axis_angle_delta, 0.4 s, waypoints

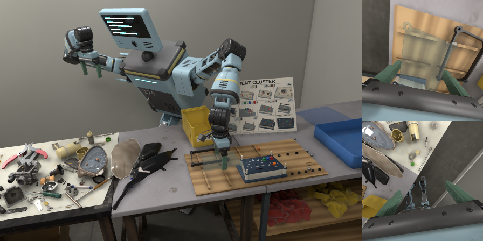R 393 -179 376, 0 0 -100, 0 -100 0, 110. L 380 588 90, -1 1 -100, -71 -70 0, 105. Base. Camera 1243 1065 792, -70 -55 -46, -59 81 -7

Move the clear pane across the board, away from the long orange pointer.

right position: 0.0 0.0 0.0
left position: 3.2 -0.5 -5.1; rotation: 0.40 -0.91 -0.11 0.5; gripper: 9.5
base: 0.0 0.0 0.0
